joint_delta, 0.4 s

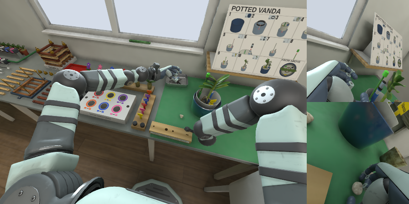R joints 113 -1 25 115 51 26 49, 461 -178 799, 0 -1 -100, 86 -51 1, 24, tips 13 14 90, 14 65 91, 5 37 62, -8 34 55. L joints 100 31 54 77 -20 -15 3, 637 9 1041, -12 -96 -25, -99 12 0, 21, tips 14 -16 90, 14 -62 92, 5 -37 63, -8 -34 56. Torso joints 719. Base. Head 15 51. Camera 127 21 1446, 60 16 -78, 25 -97 0

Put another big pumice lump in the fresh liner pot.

R504500502513503503509494t501505500i500496501m500500501r500500499 L502501500503501501500500t500501500i501500500m500500500r500500500 B500500500
